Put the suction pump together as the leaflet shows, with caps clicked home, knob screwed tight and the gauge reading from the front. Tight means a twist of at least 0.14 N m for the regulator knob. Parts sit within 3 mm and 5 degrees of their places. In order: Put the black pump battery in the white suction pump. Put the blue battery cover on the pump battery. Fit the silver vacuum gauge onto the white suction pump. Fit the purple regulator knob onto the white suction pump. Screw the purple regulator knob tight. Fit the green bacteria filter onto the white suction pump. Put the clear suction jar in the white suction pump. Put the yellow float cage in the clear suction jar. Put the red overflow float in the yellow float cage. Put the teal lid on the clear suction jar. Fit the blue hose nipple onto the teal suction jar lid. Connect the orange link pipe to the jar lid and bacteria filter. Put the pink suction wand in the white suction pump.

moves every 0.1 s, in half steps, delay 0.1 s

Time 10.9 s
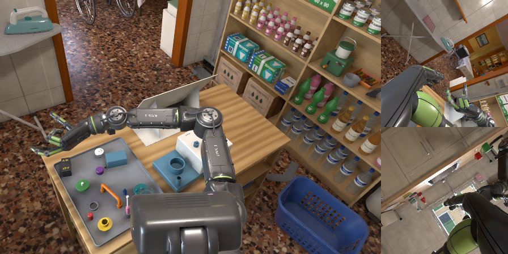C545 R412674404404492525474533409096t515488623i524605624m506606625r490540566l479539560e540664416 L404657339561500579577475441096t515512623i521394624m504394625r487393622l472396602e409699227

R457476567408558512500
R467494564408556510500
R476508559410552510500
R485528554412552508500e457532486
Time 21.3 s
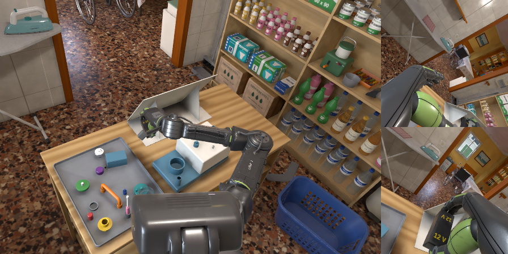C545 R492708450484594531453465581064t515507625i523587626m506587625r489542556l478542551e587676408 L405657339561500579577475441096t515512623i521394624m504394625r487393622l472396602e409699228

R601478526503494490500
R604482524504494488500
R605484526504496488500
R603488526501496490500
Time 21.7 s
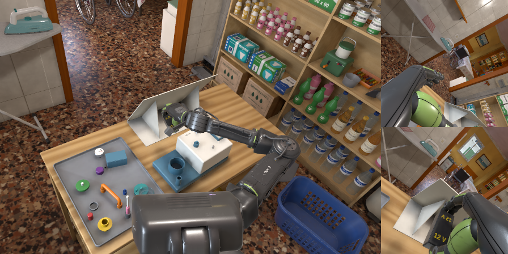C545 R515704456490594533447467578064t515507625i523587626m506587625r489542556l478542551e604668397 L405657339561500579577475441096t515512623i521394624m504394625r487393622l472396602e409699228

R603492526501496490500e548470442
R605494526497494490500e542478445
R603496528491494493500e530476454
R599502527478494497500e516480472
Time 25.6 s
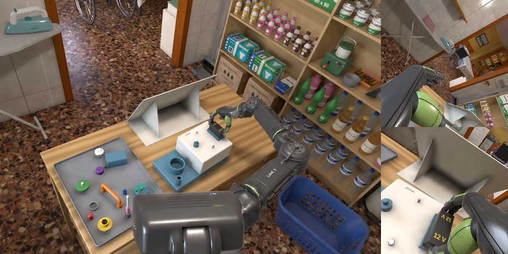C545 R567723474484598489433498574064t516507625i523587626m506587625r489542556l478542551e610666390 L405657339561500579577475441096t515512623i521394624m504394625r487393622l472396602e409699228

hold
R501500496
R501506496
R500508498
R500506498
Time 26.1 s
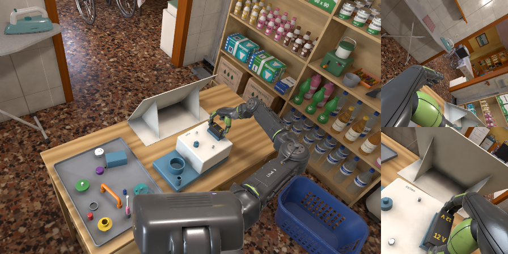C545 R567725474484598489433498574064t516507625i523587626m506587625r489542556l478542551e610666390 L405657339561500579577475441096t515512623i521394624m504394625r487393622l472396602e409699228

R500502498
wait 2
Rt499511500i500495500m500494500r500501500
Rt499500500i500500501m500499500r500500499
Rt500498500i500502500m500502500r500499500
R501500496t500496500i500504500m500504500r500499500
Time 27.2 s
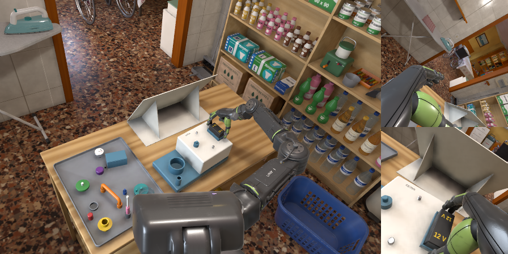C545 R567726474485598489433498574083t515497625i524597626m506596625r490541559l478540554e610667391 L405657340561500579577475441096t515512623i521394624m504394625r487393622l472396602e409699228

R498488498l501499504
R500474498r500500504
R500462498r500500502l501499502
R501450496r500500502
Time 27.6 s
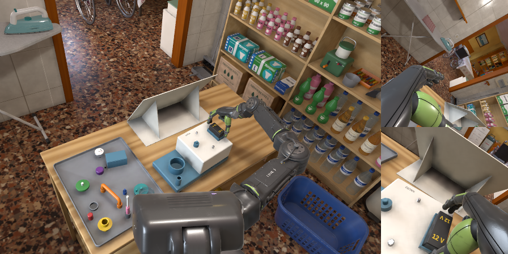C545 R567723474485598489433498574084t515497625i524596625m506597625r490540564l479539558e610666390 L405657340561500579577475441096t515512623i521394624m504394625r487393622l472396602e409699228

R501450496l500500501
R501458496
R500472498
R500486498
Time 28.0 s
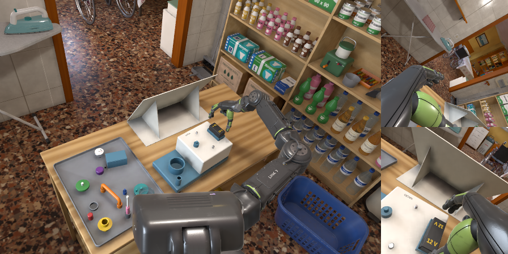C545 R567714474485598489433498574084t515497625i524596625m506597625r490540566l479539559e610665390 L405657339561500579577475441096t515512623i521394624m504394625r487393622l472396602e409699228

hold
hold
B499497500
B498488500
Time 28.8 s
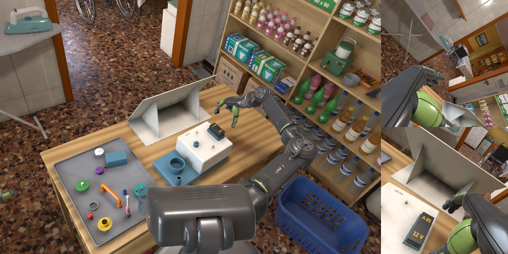C545 R575713480485598489433498574084t515497625i524596625m506597625r490540566l479539560e618665395 L413657346561499579577475441096t515512623i521394624m504394625r487393622l472396602e417699233

B489448500
B490453500
B491460499
B494470499
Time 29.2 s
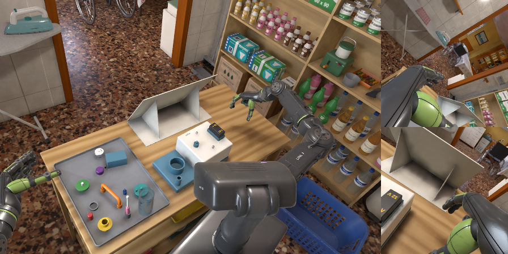C545 R595714494484598488433498574084t515497625i524596625m506597625r490540566l479539560e636665408 L433657360561500579577476441096t515512623i521394624m504394625r487393622l472396602e434699246

B497483500
hold
hold
hold
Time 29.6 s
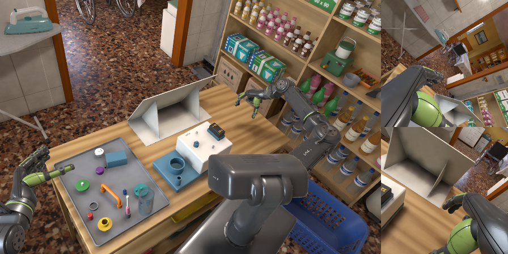C545 R599713498484598489433498574084t515497625i524596625m506597625r490540566l479539560e643665413 L437657364561500579577475441096t515512623i521394624m504394625r487393622l472396602e442699251

hold
hold
hold
hold
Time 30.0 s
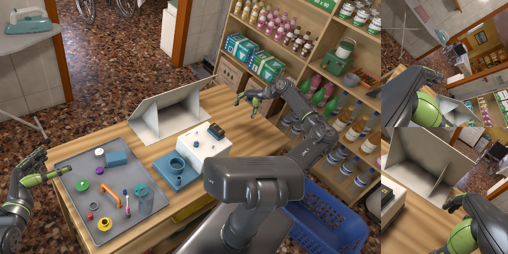C545 R599713498485598489433498574084t515497625i524596625m506597625r490540566l479539560e642665414 L437657363561500579577475441096t515512623i521394624m504394625r487393622l472396602e441699252

hold
hold
hold
R487486492504502499500t500504500i500495500m500495500
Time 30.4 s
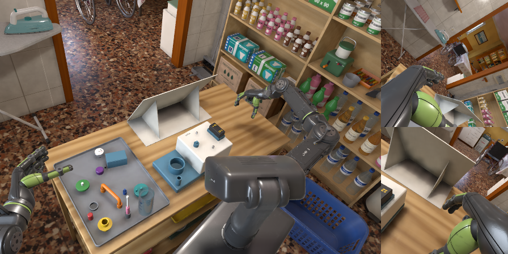C545 R599713498484598489433498574084t515497625i524596625m506597625r490540566l479539560e643665414 L437657363561500579577475441096t515512623i521394624m504394625r487393622l472396602e441699252

R474474484508504497500 L502498498
R461472477519506494500m500495500
R453476472530506490500m500499500
R450482469534506488500t500505500i500496500m500497500
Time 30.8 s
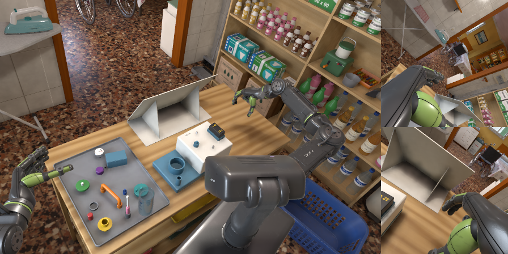C545 R593709495488599499436493576075t515501625i524591625m506592625r490540566l479539560e645663410 L437657364561500579577475441096t515512623i521394624m504394625r487393622l472396602e441699252

R446484469536506489500t500502500i500499500m500499500
R436488465536508491500t500506501i500496501m500496500r500500499l500500499
R426490462533506494500t500499500i500502500m500501500r500500501l501500500e503488492
R413492458522506501500
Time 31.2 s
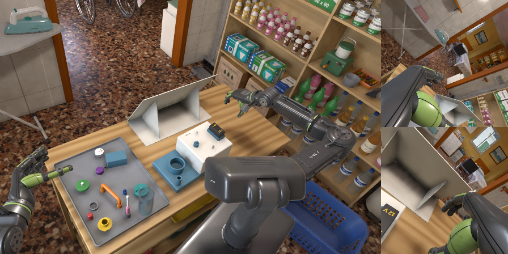C545 R580707489497597525438478576068t515505625i524589626m506589625r490540565l478539559e649657404 L437657363561500579577475441096t515512623i521394624m504394625r487393622l472396602e441699252

R403492457513506508500r500500501
R401496457505508511500
R401500459501508510500
R401504457497506510500
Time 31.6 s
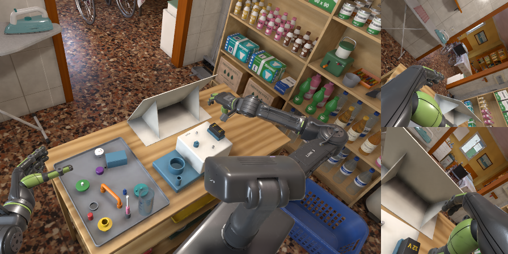C545 R560706481494594533443469576073t515503625i524591625m506591625r490540566l479539560e646661409 L437657363561500579577475441096t515512623i521394624m504394625r487393622l472396602e441699252

R403508457496506512500
R403512457496506512500
R403514457497504510500
R403518457495504509500
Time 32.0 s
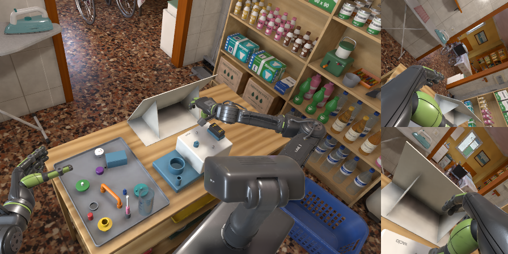C545 R538708472487594531449467580073t515503625i524591625m506591625r490540566l479539560e635668422 L437657364561500579577475441096t515512623i521394624m504394625r487393622l472396602e441699252

R403520457495506509500
R405524457495506509500
R405528457497506510500e404542540
R405532457497506510500
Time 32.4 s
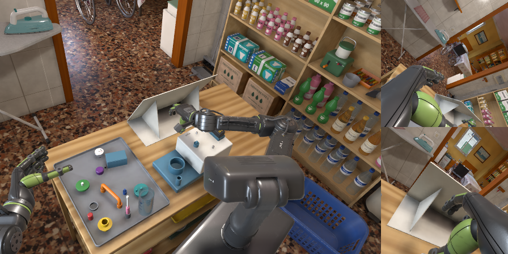C545 R517713463482594528455467583073t515503625i524591625m506591625r490540566l479539560e617678433 L437657364561500579577475441096t515512623i521394624m504394625r487393622l472396602e441699252

R405532457495504509500
R409536460493504509500
R411538460493504509500
R412542462485504508500
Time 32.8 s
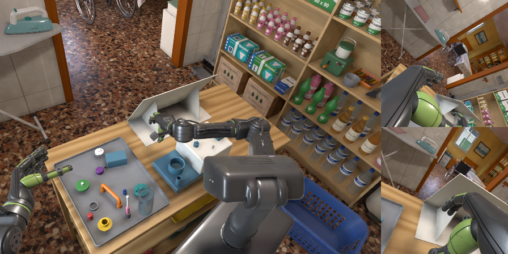C545 R498720456477594525460468586073t515503625i524591625m506591625r490540566l479539560e596688438 L437657363561500579577475441096t515512623i521394624m504394625r487393622l472396602e441699251

R412544464477504509500e416532495
R419546469468502510500e429524491
R425546472464500509500
R431550475467500508500
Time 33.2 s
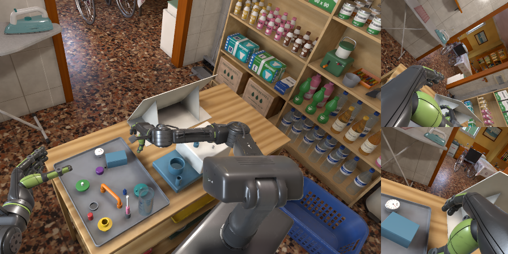C545 R477731447471596507464483592073t515503625i524591625m506591625r490540566l479539560e578695437 L437657363561500579577475441096t515512623i521394624m504394625r487393622l472396602e441699251

R437556475471500506500
R450548481481500506500
R469536488
R487520494
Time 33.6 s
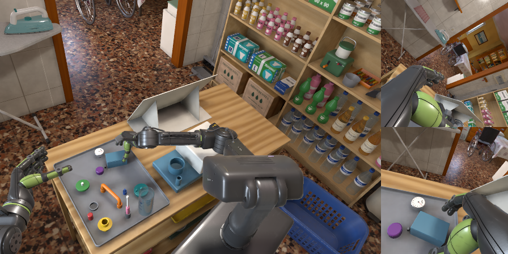C545 R464742442468594490464498593073t515503625i524591625m506591625r490540566l479539560e567701433 L436657363561500579577475441096t515512623i521394624m504394625r487393622l472396602e441699251

R498506498500502500500
hold
hold
hold
hold
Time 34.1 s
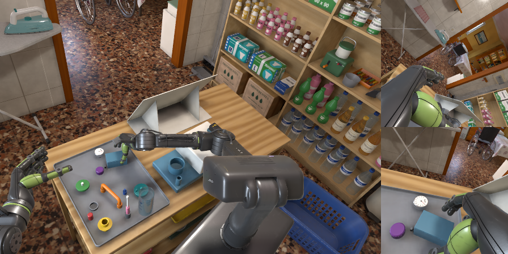C545 R463744441468594490465498594073t515503625i524591625m506591625r490540566l479539560e565703432 L437657363561500579577475441096t515512623i521394624m504394625r487393622l472396602e441699251

R504498501
R506500501
hold
R504498501
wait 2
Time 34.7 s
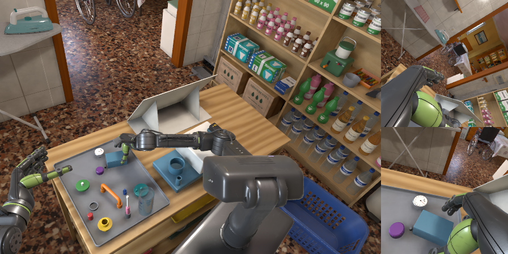C545 R463744441468594490465498594073t515503625i524591625m506591625r490540566l479539560e565703432 L437657363561500579577475441096t515512623i521394624m504394625r487393622l472396602e441699251

R497504506500498500500
R491510509
R487518510
R487526508
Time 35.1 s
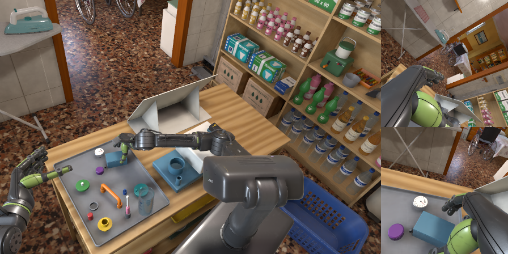C545 R461746443468594489464498593073t515503625i524591625m506591625r490540566l479539560e564703432 L437657363561500579577475441096t515512623i521394624m504394625r487393622l472396602e441699251

R489530507500498500500
R494530503e491506495
R496526501
R498518500
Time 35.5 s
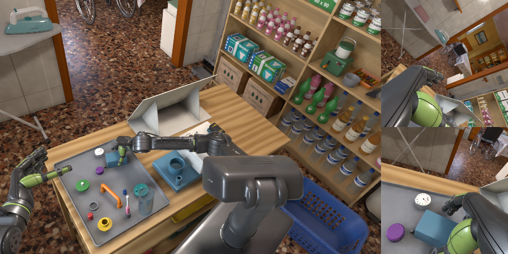C545 R459753444468594489463499593073t515503625i524591625m506591625r490540566l479539560e562705430 L437657363561500579577475441096t515512623i521394624m504394625r487393622l472396602e441699251

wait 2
R502498500
hold
Rt500503499i500494500m500495500
R502498498
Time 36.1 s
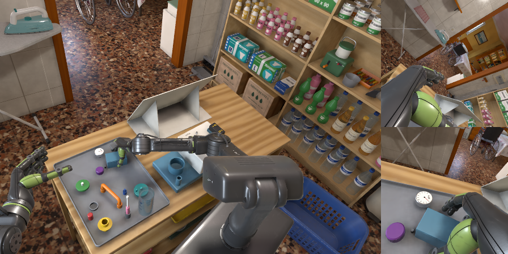C545 R459755444468594489463498593073t515503625i524591625m506591625r490540566l479539560e561706430 L437657363561500579577475441096t515512623i521394624m504394625r487393622l472396602e441699251

Rt500504500i500494500m500495500
Rt500506500i500494500m500495500
Rt500506500i500494500m500495500
Ri500495500m500495500
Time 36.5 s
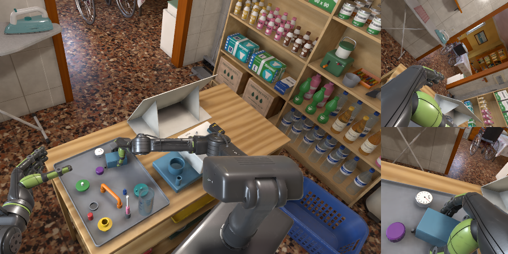C545 R458755444468594489463498593059t515509624i524583625m506584625r490540566l479539560e561706430 L437657363561500579577475441096t515512623i521394624m504394625r487393622l472396602e441699251

Rt500505500i500495500m500495500
Rt500505500i500495500m500495500
Ri500495500m500495500
Rt500504500i500495500m500495500
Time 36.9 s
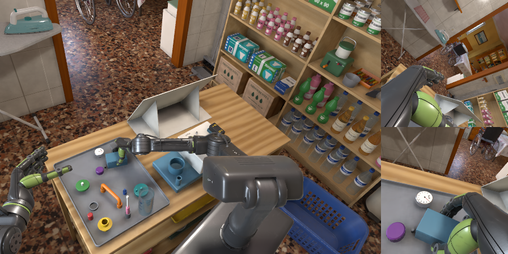C545 R458755444468594489463498593048t515514624i524577625m506578625r490540566l479539560e561706430 L437657363561500579577475441096t515512623i521394624m504394625r487393622l472396602e441699251

Rt500499500i500501500m500495500
Rt500500501i500500501m500499500
Rt500509499i500496499m500497499r500500499l500500499
Rt501519498i499491499m500494498r500500497l500500497
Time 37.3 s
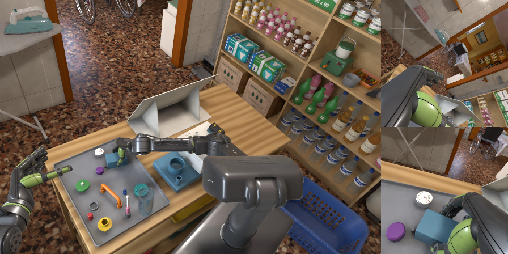C545 R458755444468594489463498593047t515513625i524576626m506575626r490540566l479539560e561706430 L437657363561500579577475441096t515512623i521394624m504394625r487393622l472396602e441699251

R502496500t501524495i499489498m500491497
R502490500t502522496m500490497r500500497
R502482500t502523495i499488498m500488497r500500497l501501497
R502468500
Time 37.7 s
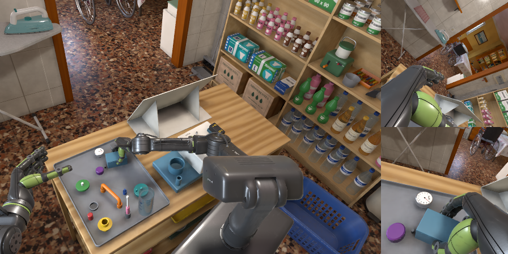C545 R458754444468594489463498593043t515517624i524575625m506575625r490540563l479539557e561706430 L437657363561500579577475441096t515512623i521394624m504394625r487393622l472396602e441699251

R502458500r500500497
R502452500r500500497l500500498
R504458499
R504472501r500501497l500500498
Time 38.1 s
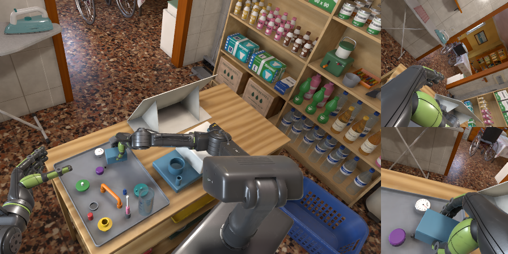C545 R458745444468594489463498593043t515517624i524575626m507575625r490540560l479540554e561703431 L437657363561500579577475441096t515512623i521394624m504394625r487393622l472396602e441699251

hold
R502498498
Rr500501499l500501499
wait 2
R512484502502504500500r499501499l500501499
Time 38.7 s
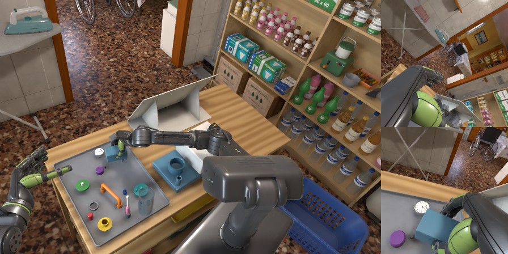C545 R459744444468594489463498593043t515517624i524575626m507575625r490541557l478541551e561702432 L437657363561500579577475441096t515512623i521394624m504394625r487393622l472396602e441699251

R524470505506510501500
R537462507514518500500e513486510
R549464509522524499500e513486510
R555464509527526497500
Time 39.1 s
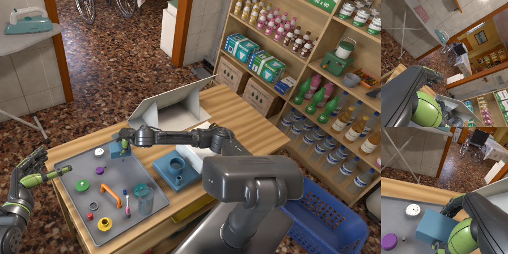C545 R464738445468595499472492596043t515517624i524575626m507575625r490542556l478542551e564701433 L437657363561500579577475441096t515512623i521394624m504394625r487393622l472396602e441699251

R563464512525528495500
R575462516519528494500
R586458520512530498500
R594458525504532499500
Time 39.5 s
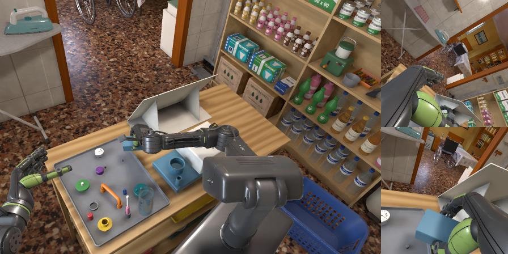C545 R478730449472594520492476597043t515517624i524575626m507575625r490542556l478542551e568699435 L436657363561500579577475441096t515512623i521394624m504394625r487393622l472396602e441699251

R597458527498532500500e549478515
R597456527496530499500
R600456525496530499500
R600460525496530499500
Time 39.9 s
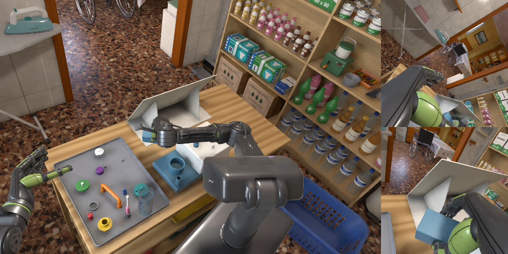C545 R499721455477594526514477596043t515517624i524575626m507575625r490542556l478542551e579695437 L437657363561500579577475441096t515512623i521394624m504394625r487393622l472396602e441699251

R598462525496530499500
R598462525496530499500e558466504
R600462525498530500500e566434507
R599464527498530500500e570420503
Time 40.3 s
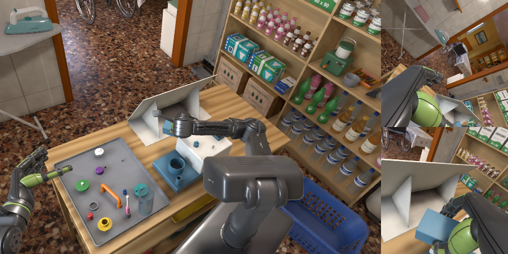C545 R517714459481594528532479592043t515517624i524575626m507575625r490542556l478542551e592690438 L437657363561500579577475441096t515512623i521394624m504394625r487393622l472396602e441699251

R600466525498532502500e570430493
R600466525498532502500e566442487
R600470525498530502500e569452481
R600474525493530507500e574474474
